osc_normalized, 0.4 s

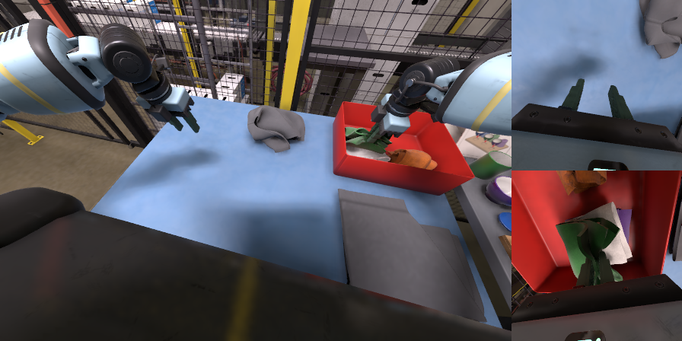R 677 -246 111, 17 0 -99, -99 -2 -17, 11. L 511 306 172, 25 -9 -96, 0 -100 10, 45. Base. Head 14 54. Camera 185 18 499, 56 14 -81, 25 -97 0

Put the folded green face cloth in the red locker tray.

[-0.082, -0.001, -0.191, 0.002, 0.193, 0.012, 0.90, 0.000, 0.000, 0.000, 0.000, 0.000, 0.000, 0.18, 0.000, 0.000, 0.000, 0.000, 0.000]
